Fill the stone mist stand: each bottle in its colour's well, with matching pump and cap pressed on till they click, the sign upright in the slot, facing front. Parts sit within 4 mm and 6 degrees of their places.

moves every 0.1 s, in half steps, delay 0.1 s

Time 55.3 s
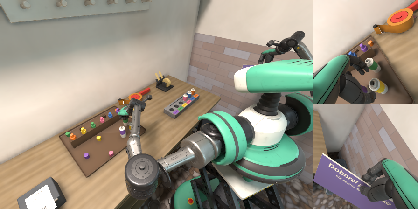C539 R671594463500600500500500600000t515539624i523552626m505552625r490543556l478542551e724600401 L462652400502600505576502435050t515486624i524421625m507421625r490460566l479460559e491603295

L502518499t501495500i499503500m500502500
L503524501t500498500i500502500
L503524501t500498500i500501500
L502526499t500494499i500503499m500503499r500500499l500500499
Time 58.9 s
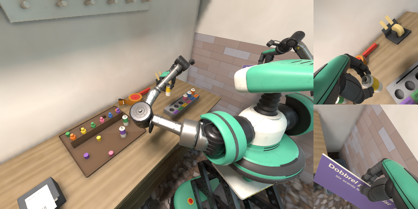C539 R671594463501600500500500600000t515539624i523552626m505552625r490543556l478542551e724600401 L526619446503600504560501420026t515475624i524433626m506434625r490458556l478458551e488603363

L583532560502508499500
L577544555502508499500
L571558549500508500500e538516554
L557574541500506500500e528522537
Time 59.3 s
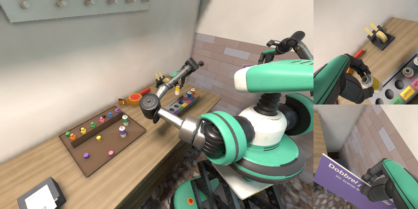C539 R671594463501600500500500600000t515539624i523552626m505552625r490543556l478542551e724600401 L542628458503600503556501417026t515475624i524433626m506434625r490458556l478458551e497606377

L540586530502504499500
L525586517
L511576507
L503552501
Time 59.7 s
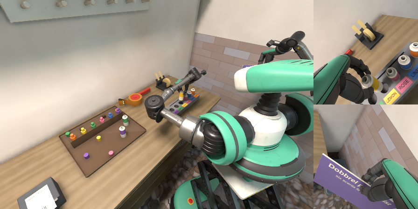C539 R671594463500600500500500600000t515539624i523552626m505552625r490543556l478542551e724600401 L549647463503600503554501416026t515475624i524433626m506434625r490458556l478458551e500613381

Rt500519492i498489495m500492496 L499522498
hold
hold
L500500500
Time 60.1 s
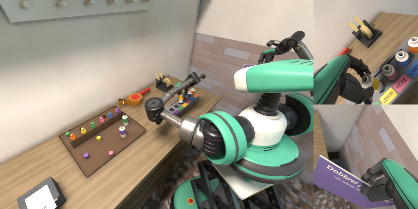C539 R671594463500600500500500600000t514539624i524551625m506553626r490543556l478542551e724600401 L549649463503600504554502416026t515475624i524433626m506434625r490458556l478458551e500614380

Rt501519492i497491497
hold
hold
hold
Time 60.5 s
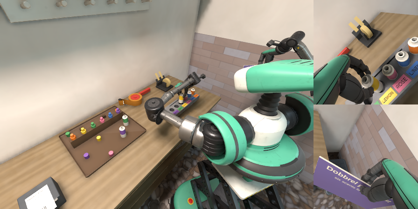C539 R671594463500600500500500600000t514539624i524552626m506553626r490543556l478542551e724600401 L549649463503600504554501416026t515475624i524433626m506434625r490458556l478458551e500614380

L503510501
L503520503
L501524502t502486497i498510497r500499500
L500524500
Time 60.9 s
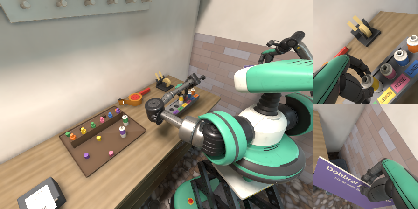C539 R671594463500600500500500600000t514539624i524552626m506553626r490543556l478542551e724600401 L549653464503600504554501416026t515475624i524433626m506434625r490457556l478458551e500616381

L500532500e499506498
Rt502519492 L500534500
L499522498
hold
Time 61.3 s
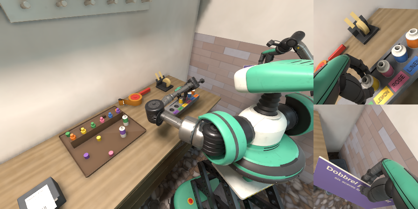C539 R671594463500600500500500600000t514539624i524552626m506553626r490543556l478542551e724600401 L549658464503600504554502416026t515475624i523434625m506434625r490457556l478458551e500618380

hold
L500502500
Lt501489498i499507499m500503499
L500500500t500496500i500502500m500501500
Lt500501500i500499500m500499500
L500500500t500501500m500499500
Lt500502500i500498500m500498500
Lt500502500i500498500m500497500
Li500498500
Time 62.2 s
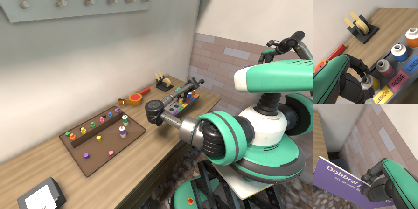C539 R671594463500600500500500600000t514539624i524552626m506553626r490543556l478542551e724600401 L549658464503600504554501416031t515478625i524432626m506432625r490457556l478458551e500618380

L500494500i500498500m500498500r500501501l500501501
L499472498t500506500i500493500m500493500r500500503l500500503
Rt503519492i497490495m500491495 L496448495t500507500i500491500m500491500r500502506l500501504
L477434476500498500500m500492500r500501503l501502506
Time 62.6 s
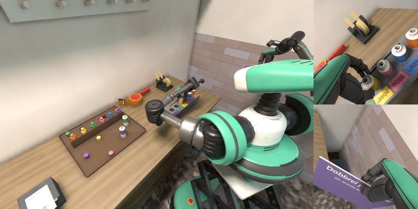C539 R671594463500600500500500600000t514539624i524552626m506553626r490543556l478542551e724600401 L549655464503600504554502416040t515481625i524426626m506427625r490458558l478458553e500616380

L455434457500496500500r500503504
L435446442500492500500r500502504l501501502
L422462436498490501500l500500502e454480431
L416476437498490501500e455484421
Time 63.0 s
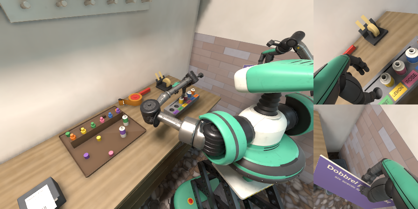C539 R671594463500600500500500600000t515539624i523552625m506552625r490543556l478542551e724600401 L539643454503600504558502418050t515486625i524421626m506421625r490461564l478460558e491612369

L412482438500490500500r500499501e458490413
L408488439500490500500r500499501e463494407
L408490444498490501500e469492407
L407492446498490501500l501501501
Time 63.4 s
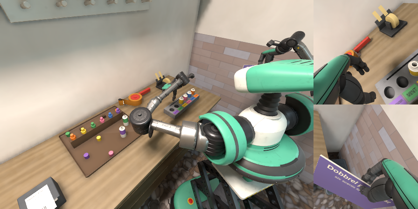C539 R671594463500600500500500600000t515539624i523552625m506552625r490543556l478542551e724600402 L520639441503600505563502423050t515486625i524421626m506421625r490460565l478460559e483610349

L405494449500490500500
L403498449500490500500
L402500452498490501500
L401502455498490501500
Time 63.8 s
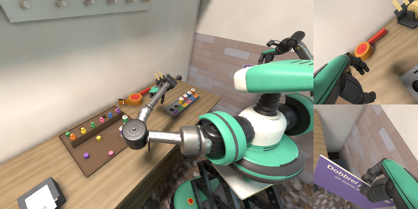C539 R671594463500600500500500600000t515539624i523552625m506552625r490543556l478542551e724600402 L497638429502600505570502428050t515486625i524421626m506421625r490460566l479461560e481609331

L402502456500490500500
L400506459500490500500
L399506462501490502500
L398510464501490502500
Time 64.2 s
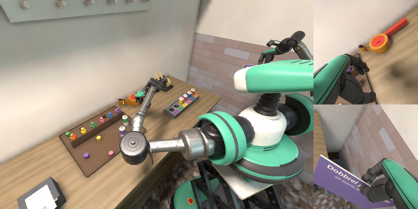C539 R671594463500600500500500600000t515539624i523552625m506552625r490543556l478542551e724600402 L478639421502600505574502433050t515486625i524421626m506421625r490460566l479461560e482607317

L399516468500490500500
L401526474500490500500
L408536480501492502500
L434546487
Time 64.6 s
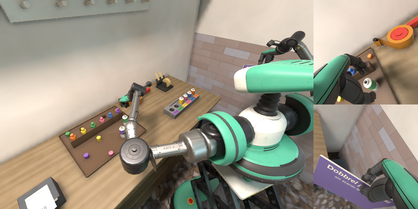C539 R671594463500600500500500600000t515539624i523552625m506552625r490543556l478542551e724600402 L456644415502600505578502438050t515486625i524421626m506421625r490460566l479461560e484606312

L464548496
L487532500
Rt503519493i498491497m499490495 L498510501
hold
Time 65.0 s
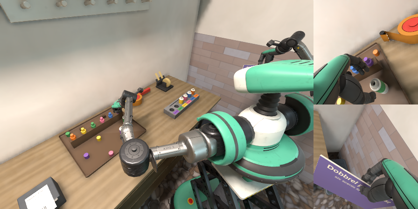C539 R671594463500600500500500600000t515539624i523552625m506552625r490543556l478542551e724600402 L449652414501600505579502439050t515486625i524421626m506421625r490460566l479461560e484607312

hold
hold
hold
L502510499t500499500i500501500m500501500
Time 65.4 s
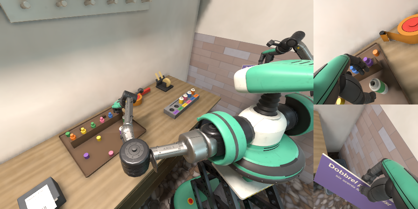C539 R671594463500600500500500600000t516539624i523552626m506552625r490543556l478542551e724600402 L449652414501600506579503439050t515486625i524421626m506421625r490460566l479461560e484607312

L504518499t501495499i500503499m500502499l500500499
L504522501t500497500i500503500m500502500
L503522501t500498500
L503528501t500494499i500503500m500503500r500500499
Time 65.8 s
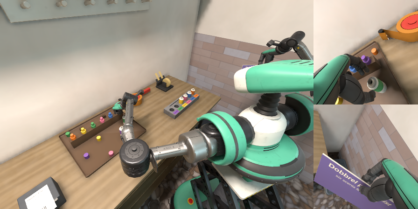C539 R671594463500600500500500600000t516539624i523552626m506552625r490543556l478542551e724600402 L450655414501600505579502439045t515483624i524424625m506422625r490460566l479461559e484607312

L500532500t500496500i500505500m500504500r500500501
L500520500t500496500i500506500m500505500l500500501
L499508498t500497500i500505500m500504500r500500501
Lt500496500i500506500m500504500
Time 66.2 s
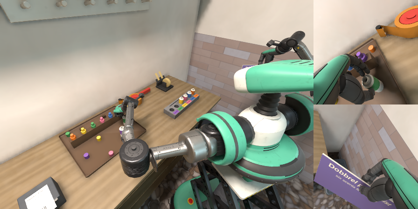C539 R671594463500600500500500600000t516539624i523552626m506552625r490543556l478542551e724600402 L450660414501600505579502439035t515478624i524429626m506427625r490460566l478461560e484607312

Lt500496500i500506500m500504500
Lt499500500i500501500m500504500
Lt500501500m500504500
Lt500501500m500504500
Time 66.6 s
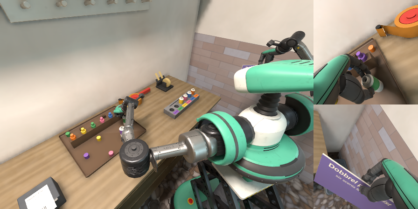C539 R671594463500600500500500600000t516539624i523552626m506552625r490543556l478542551e724600402 L450661414501600505579503439030t515477624i524432626m506432625r490460566l478461560e484607312

Lm500504501
Lm500504500
Lt500494499i500503499m500501499r500500499l501500499
Lt501489498i499505499m500502498r500500497l501500498
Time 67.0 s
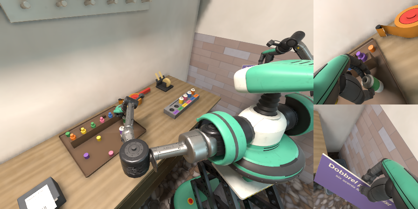C539 R671594463500600500500500600000t516539624i523552626m506552625r490543556l478542551e724600402 L450661414501600505579503439030t515478625i524432626m506435626r490460566l478461560e484607312

Lt501491499m500501499l501500497
Lm500503499r500500497
Lt500492499r500500497l501500497
Lt501491498i500505499m500504499r500500497
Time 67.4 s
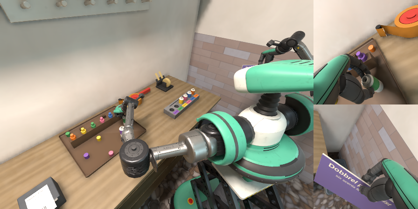C539 R671594463500600500500500600000t516539624i523552626m506552625r490543556l478542551e724600402 L450661414501600505579503439028t515476625i523433625m506434625r490460563l479461557e484607312

L500496500r500500497l501499498
L500474500t501489497i499507498m500506498r500500497l500500498
L504448499l500500498
L513422495r500499497l500500498
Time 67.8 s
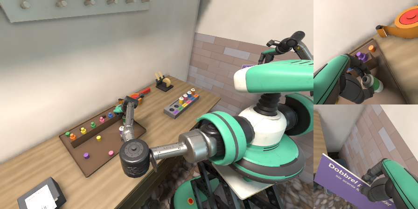C539 R671594463500600500500500600000t516539624i523552626m506552625r490543556l478542551e724600402 L450657414501600505579503439027t515476624i524433625m506435625r490460560l479461554e484607311

L526408491500502500500
L546410486499504498500
L563418486499506498500t501487497i499507499m500506498r500499499l500499499
L578430491500508500500t501485497i499508499m500507498
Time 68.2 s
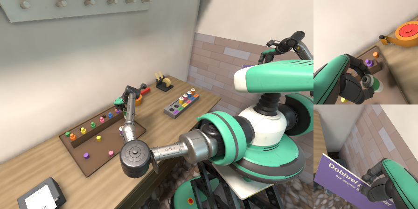C539 R671594463500600500500500600000t516539624i523552626m506552625r490543556l478542551e724600402 L457639412502600506578502437027t515476624i524433625m506435625r490459558l479461552e485605309

L589444494498508501500i499508498r500499499l500499499
L596456502497508499500r499499499l500499499
L601466509499508498500m500507497
L602474519499510498500r499499499
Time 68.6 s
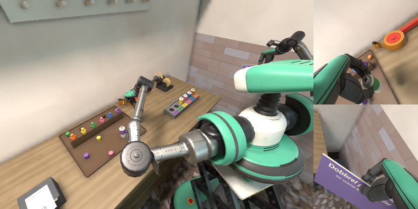C539 R671594463500600500500500600000t516539624i523552626m506552625r490543556l478542551e724600402 L479627412501600506574503433026t515476624i524434625m506435625r490458556l478459551e484604311

L604482524499510498500e483504555
L602488531499508498500e484502569
L600492537499508498500e488498579
L596498544499508498500
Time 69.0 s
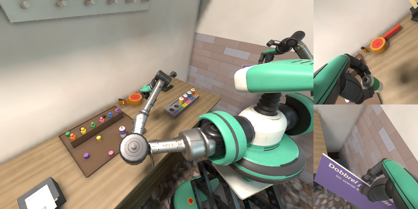C539 R671594463500600500500500600000t516539624i523552626m506552625r490543556l478542551e724600401 L498624417502600505570502429026t515476624i524434625m506436625r490458556l478459551e481605325

L594502549500508500500
L590506555500510500500
L587512560499510498500
L581518567499508498500e521502601
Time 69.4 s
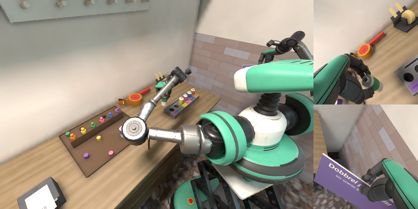C539 R671594463501600500500500600000t516539624i523552626m506552625r490543556l478542551e724600401 L520625429503600504564501424026t515476624i524434625m506436625r490458556l478459551e482606346

L575526569500508500500t501489498i499505499m500504499r500499500l500499500e527502594
L566536572500508500500t501488498e530510583
L558548573502508499500t501486497i499506499m500505498e532518573
L542562566502506499500t501485496i499507498m500507497e528524554
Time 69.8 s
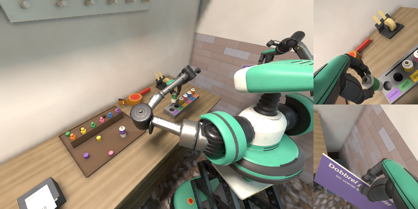C539 R671594463500600500500500600000t516539624i523552626m506552625r490543556l478542551e724600401 L534631443503600503561501420027t515476625i524433626m506435625r490457556l478458551e489608365

L528576554502504499500t501485496i499508498e522530537
L514574533e512530517
L505562513e503526503
L499536503
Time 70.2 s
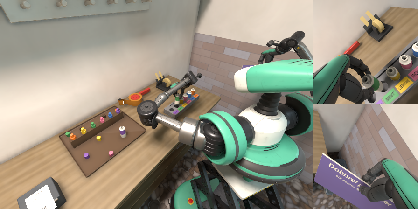C539 R671594463500600500500500600000t516539624i523552626m506552625r490543556l478542551e724600401 L539646453503600503559501419026t515476624i524434626m507435625r490457556l478458551e492613370

Lt501487497i499507498m499506498
Lt501489498i499506499m499505498
hold
Lm500505498
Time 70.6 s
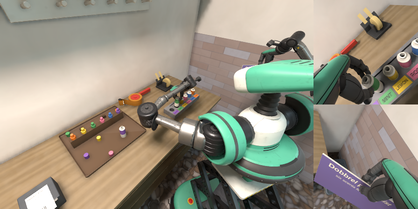C539 R671594463500600500500500600000t516539624i523552626m506552625r490543556l478542551e724600402 L539649453503600504559502419027t515476624i524433626m506435625r490457556l478458551e492614370

hold
L500502500
L500506500503500497500
L500510500505500496500
